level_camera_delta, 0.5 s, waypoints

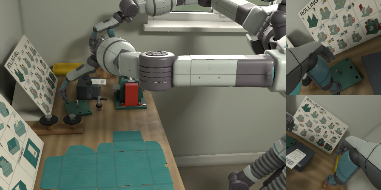R -195 552 1570, -13 99 -3, -98 -14 -15, 48, tips 21 11 153, 21 104 154, 8 54 93. L -266 682 1253, 0 100 -5, 93 2 36, 83, tips 21 -6 153, 34 -110 155, 9 -110 155. Base. Camera 758, 2 47 88, 100 -5 0

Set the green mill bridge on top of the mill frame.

R500500500500500500499t500500500m500500500 L500504500500500500536t500519499i500483500m500482500 B500500500
